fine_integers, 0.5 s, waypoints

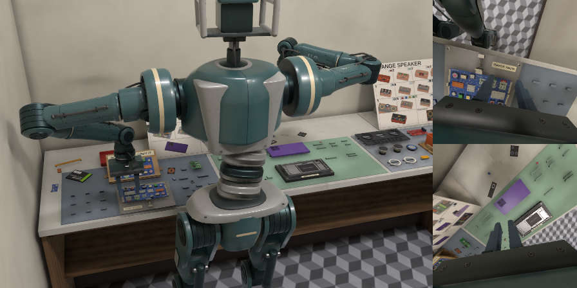R 401 -329 241, 1 1 -100, -49 -87 -1, 15. L 195 305 56, -12 0 -99, 0 100 0, 45. Base. Camera -1133 382 953, 84 -24 -48, -27 -96 1
40112,-32850,24125,-30293,8012,-93,1483,19506,30519,5648,-14,-30186,31,4501,0,0,0

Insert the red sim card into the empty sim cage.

40136,-32844,24091,-30292,8012,-92,1483,24587,28140,9688,-16,-31066,-78,4500,-19,-6,4
